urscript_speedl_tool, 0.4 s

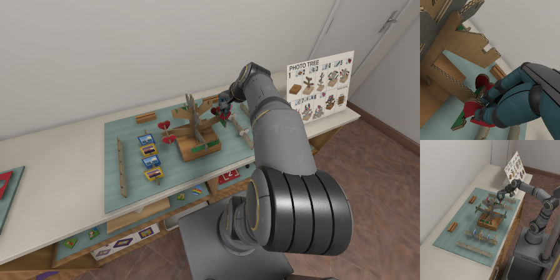R 55 391 456, 0 100 0, -42 0 91, 2, tips 13 31 105, 17 46 106, 4 47 106. Base. Head -23 51. Camera 577, 0 78 63, 100 0 0

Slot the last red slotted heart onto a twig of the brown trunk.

speedl(in_tool([0.002, 0.002, 0.021, -0.04, -0.03, 0.07]), a=5)
rq_move(255)
set_thumb([0.000, 0.000, 0.000])
set_index([0.000, 0.000, 0.000])
set_middle([0.000, 0.000, 0.000])
set_base([0.000, 0.000, 0.000])
set_head([0.00, 0.00])
